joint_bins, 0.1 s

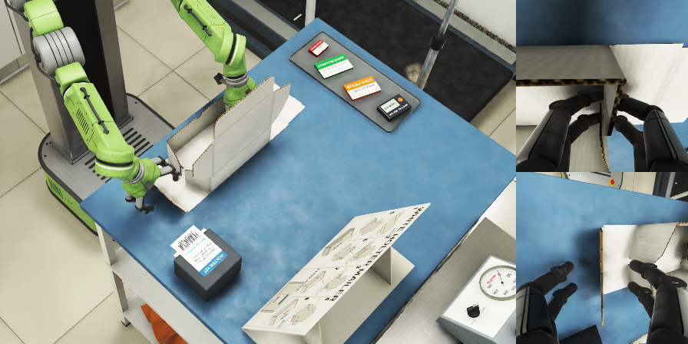R joints 18 1 55 34 62 -116 -69, 535 -239 53, 4 40 -92, -2 92 40, 80, tips 19 -48 147, 18 48 147, -18 48 146, -18 -48 146. L joints -16 -3 27 75 25 -98 -46, 540 88 18, 31 0 -95, 3 100 2, 0, tips 19 10 141, 18 -4 141, -18 -6 140, -18 8 140. Torso joints 808. Base. Camera 1257 -805 1581, -32 43 -84, 73 68 7

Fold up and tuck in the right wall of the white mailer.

122 125 127 131 122 134 131 163 128 128 128 128 128 128 128 128 128 128 128 128 128 128 128 128 128 128 128 0 128 128 128 128 128 128 128 128 128 128 128 128 128 128 128 128
